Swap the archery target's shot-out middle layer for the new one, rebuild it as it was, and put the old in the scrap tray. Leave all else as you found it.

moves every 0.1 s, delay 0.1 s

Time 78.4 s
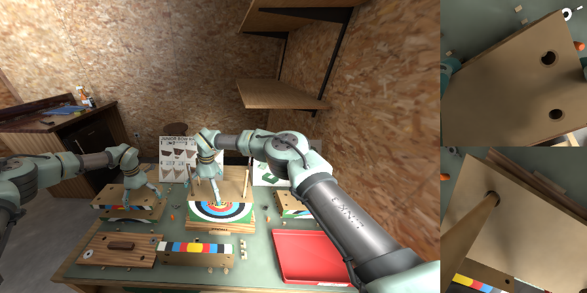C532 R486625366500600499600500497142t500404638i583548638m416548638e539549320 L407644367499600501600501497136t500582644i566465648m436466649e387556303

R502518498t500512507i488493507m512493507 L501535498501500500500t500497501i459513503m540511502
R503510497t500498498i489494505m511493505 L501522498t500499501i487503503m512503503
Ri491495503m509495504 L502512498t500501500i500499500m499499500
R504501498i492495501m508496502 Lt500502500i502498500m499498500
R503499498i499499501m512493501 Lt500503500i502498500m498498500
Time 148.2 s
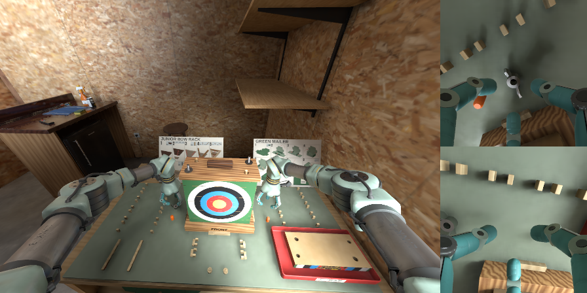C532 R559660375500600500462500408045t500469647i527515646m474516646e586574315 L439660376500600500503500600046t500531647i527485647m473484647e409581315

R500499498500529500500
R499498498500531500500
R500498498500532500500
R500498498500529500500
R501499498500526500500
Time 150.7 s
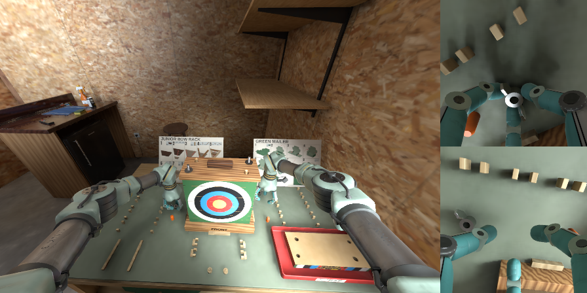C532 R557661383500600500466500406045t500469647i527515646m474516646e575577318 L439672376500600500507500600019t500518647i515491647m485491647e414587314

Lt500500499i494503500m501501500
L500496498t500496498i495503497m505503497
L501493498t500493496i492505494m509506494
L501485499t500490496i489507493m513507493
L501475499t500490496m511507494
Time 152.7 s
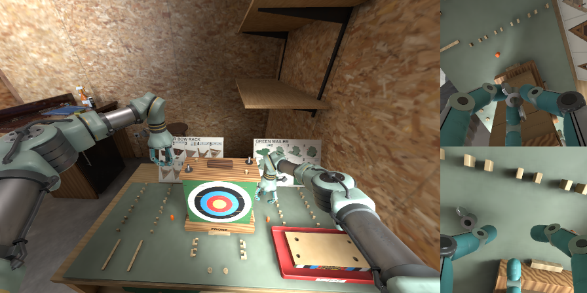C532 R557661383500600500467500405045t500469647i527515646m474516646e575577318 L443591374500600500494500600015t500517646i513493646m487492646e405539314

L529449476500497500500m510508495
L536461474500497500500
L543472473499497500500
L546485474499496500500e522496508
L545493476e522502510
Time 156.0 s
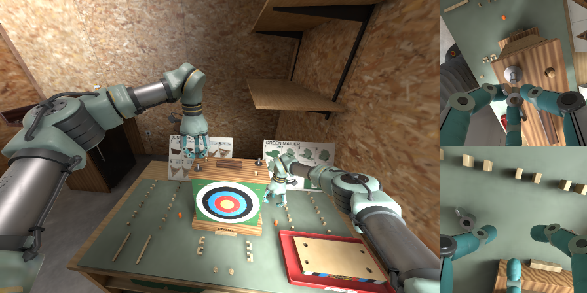C532 R570661378500600500460500408045t500469647i527515646m474516646e589575314 L480575361500600500494500600015t500517647i513493646m486493647e425530318

R527498484500505500500 L525499501500505500500 B500500523
R529498483500506499500 L526499501501506499500 B500500524
R529498482500506499500 L527499500500506499500i492506495m510509493 B500500525
R529498481500506500500 L527499500500506500500 B500500525
R529498480500506500500 L527499499500506500500 B500500525
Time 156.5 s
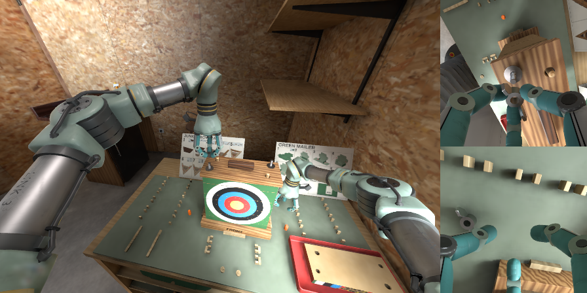C532 R581661372500600500453500412045t500469647i527515646m474516646e599573309 L490575362500600500502500600015t500517647i513493646m486493647e434529320

R529498479500506500500 L528498499501505500500 B500500526
R529498479500506500500e520495487 L528498498501506500500 B500500526
R528498479500506500500e519496487 L527498498500506500500 B500500525
R527498479500506500500 L525499497500506500500 B500500524
R525498479500505500500 L525499497500505499500 B500500524
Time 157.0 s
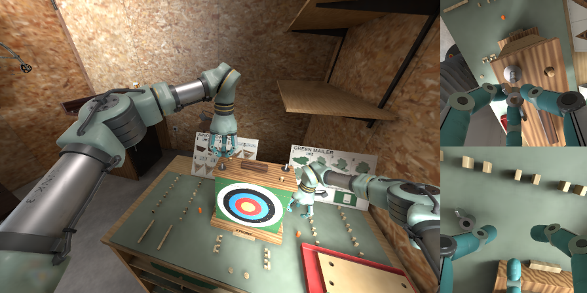C532 R595661363500600500445500417045t500469647i527515646m474516646e612570301 L504575362500600500512500599015t500517647i513493646m486493646e448528320

R524498480500505500500 L524499496500505499500 B500500523
R522498481500505500500 L523499496500505499500 B500500522
R520498481500505500500 L521499496501505500500t499490495i493506496m510508495 B500500520
R519498482500504500500 L519498496501504500500 B500500519
R517498483500504500500 L517498496501504500500 B500500517
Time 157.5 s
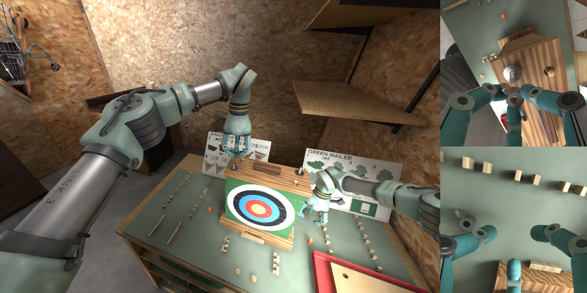C532 R605660356500600500439500421045t500469647i527515646m474516646e619569294 L514575362500600500518500598015t500517647i513493646m486493646e457528320

R515498485500503499500 L515499495500503500500 B500500515
R512498487500503499500 L513499496500503500500 B500500512
R510498489500503500500 L510499496500502500500 B500500510
R508498491 L508499496500502500500 B500500509
R505498492 L505499496500502500500 B500500507
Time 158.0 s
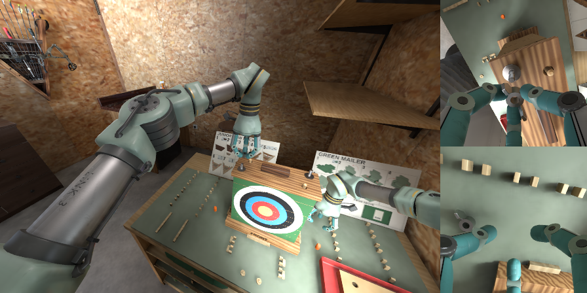C532 R612660350500600500435500424045t500469647i527515646m474516646e624568288 L521575361500600500523500597015t500517646i513493646m486493647e465528318

R502498495 L503499497
R501498497500501499500
R500498498
hold
hold
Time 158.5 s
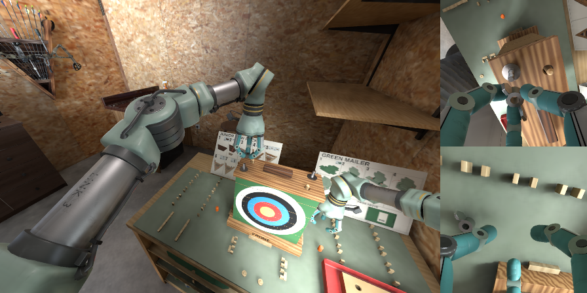C532 R614660349500600500434500425045t500469647i527515646m474516646e626568287 L523575361500600500525500597015t500517646i513493646m486493647e467528318

R499498499
R500498502500502500500
R501499507500504500500
R502499515500508500500
R504500523500511500500
R506500530500515500500
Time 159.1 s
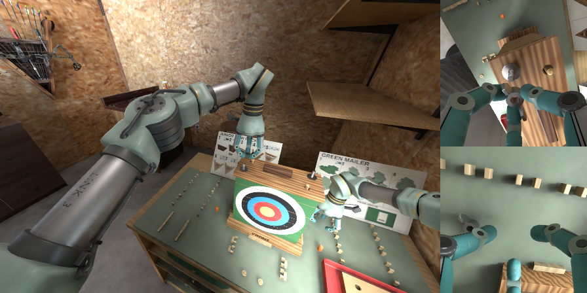C532 R614661352500600500429500429045t500469647i527515646m474516646e622570290 L523575361500600500525500597015t500517646i513493646m486493647e467528318

R507501533500516500500
R506501529500515500500
R504500522500512500500
R502502513501507499500
R501505506501504499500
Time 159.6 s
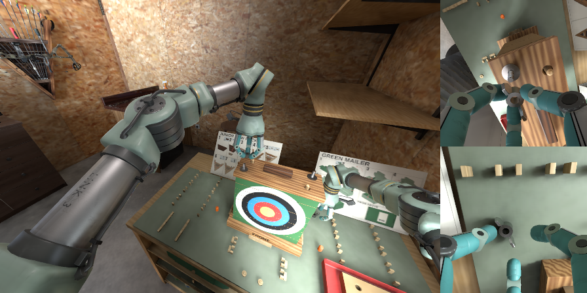C532 R618662365499600499416499446045t500469647i527515646m474516646e611575300 L523575360500600500525500597015t500517646i513493646m486493647e467528318

R500510501
R499514498
R499516497
R498516498t500505500i497498500m503498500
R498513498t500506500i496498500m504497500
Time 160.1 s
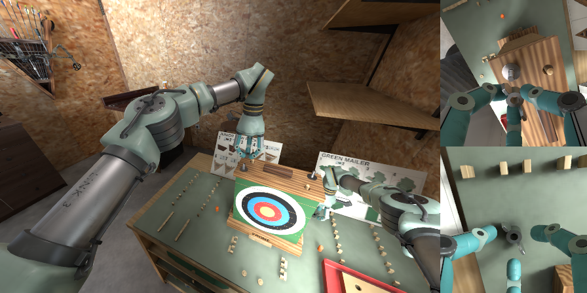C532 R618667367500600500415500448045t500469647i527515646m474516646e607579302 L523575360500600500525500597015t500517646i513493646m486493647e467528318

R498508498t500506500i496498500
R498503497t500506500i496498500m504498500
Rt500506500i496497500m504498500 Lt499489495i494505497m510509494
Rt500506500i496497500m504498500
Rt500506499i496497500m504498500
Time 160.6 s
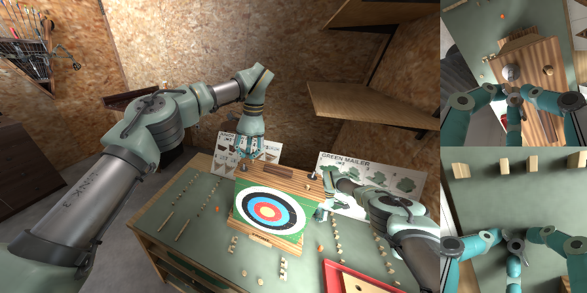C532 R618671367500600500415500448032t500477647i521513647m479512647e604583303 L523575360500600500525500597015t500517646i513493646m487493647e467528318

Rt500506499i496498500m504498500
Rt500506500i496498500m504498500
R498497497t500505500i496498500m504498500
R498494497t500505500i495498500m505498500
R498487497500499500500t500499500i500500499m504497500
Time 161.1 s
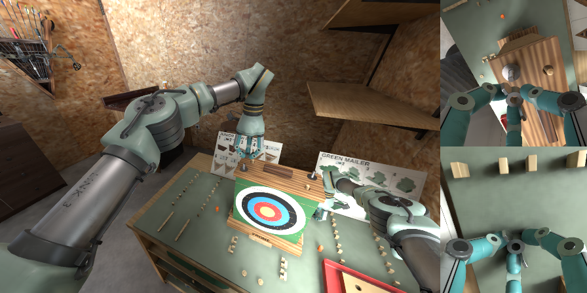C532 R618671367500600500415500448019t500485647i517509647m484509647e604583303 L523575360500600500525500597015t500517646i513493647m487493647e468528318

R499477497500497500500t500503498i496498498m503498498
R499463497500493500500t500506497i492495496m507496496
R499451496500488500500t500509496i489494495m509495495
R500439496500482500500t500507497i492495496m507496496
R500433496500477500500m508496496
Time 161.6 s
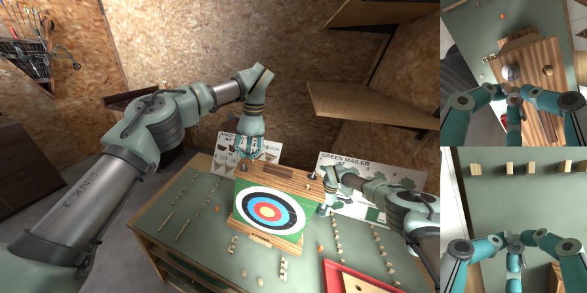C532 R618659366500600500420500440015t500487646i515509646m485508647e613571299 L523575360500600500525500597015t500517646i513493647m487493647e467528318

R501430497500473500500
R501430497500472500500
R501429498500471500500
R500429497499471500500i492495496m509495496
R500429497499471500500
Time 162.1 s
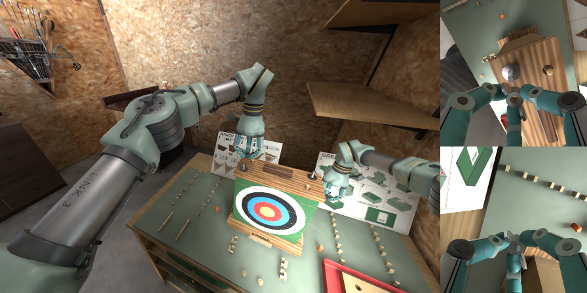C532 R619629366500600501451501413015t500487646i515508646m485509646e618552295 L523575360500600500525500597015t500517646i513493647m487493647e467528318

R500429496499471500500m509495495
R497430496500472500500t500507497i491495496
R493432493500472500500
R484435489500473500500m509495495
R477439484500474500500i490495495
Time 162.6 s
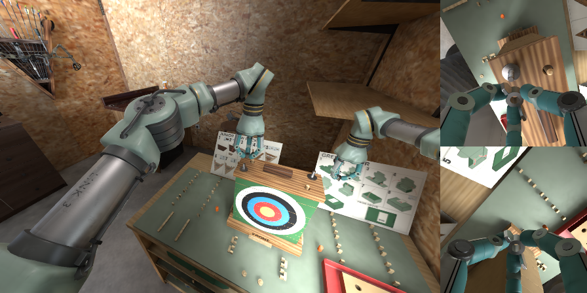C532 R619601365500600500488500401015t500487646i515508646m485508646e618539293 L523575360500600500525500597015t500517646i513493647m487493647e467528318

R468444481500475500500
R461450478499476500500t500508496m510494495
R453461478499476500500i490494495
R447471479499475500500m511494495
R443484482500475500500
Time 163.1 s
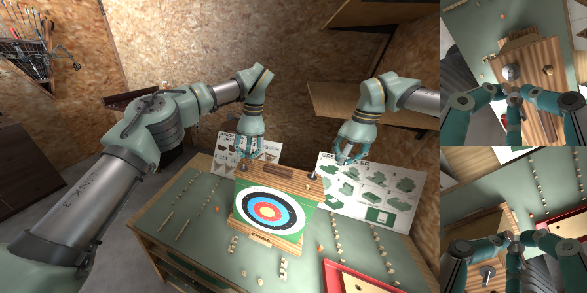C532 R603577357500600500530500405015t500488646i515508646m485508646e617523287 L523575361500600500525500597015t500517646i513493647m487493647e467528318

R444492485500476501500
R452498488500481501500
R463499490500486501500
R478499493500492500500
hold
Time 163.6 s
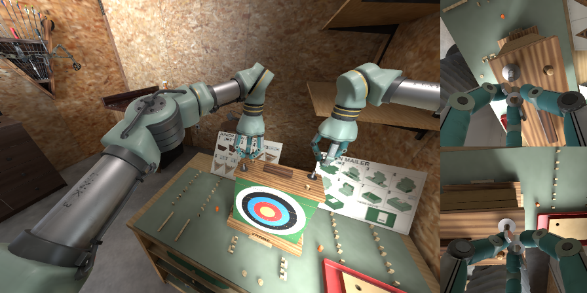C532 R584574351500600500556500417015t500488646i515508646m485508646e616521287 L523575361500600500525500597015t500517646i513493647m487493647e468528318

hold
hold
R499499499
hold
hold
